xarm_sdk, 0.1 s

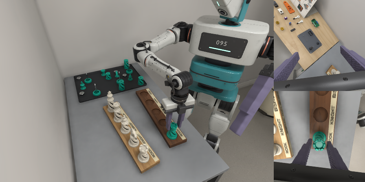R 491 -60 894, 0 0 -100, -75 66 0, 46. L 701 186 1220, 55 -14 -82, 38 -83 40, 128. Camera 1008 80 1506, -65 -44 -62, -55 84 -1
right.set_servo_cartesian([491.1, -60.4, 894.3, -180.0, 0.1, -131.5])
right.set_gripper_position(304)
left.set_servo_cartesian([701.2, 186.2, 1220.3, 154.0, -24.0, 35.5])
left.set_gripper_position(850)

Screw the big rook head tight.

right.set_servo_cartesian([491.1, -60.4, 893.3, -180.0, 0.1, -131.5])
right.set_gripper_position(38)
